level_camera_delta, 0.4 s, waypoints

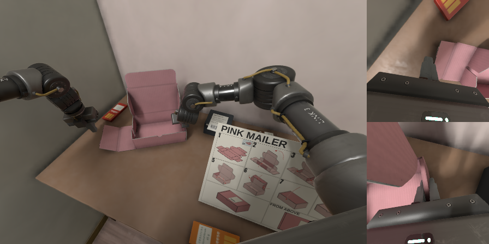R -9 548 548, -12 77 62, 98 0 19, 9. L -408 519 460, 4 99 15, 98 -7 19, 0. Base. Camera 593, 0 72 70, 100 0 0

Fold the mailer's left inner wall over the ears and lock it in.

R501508502504499500491 L499532501500500500501 B500500500
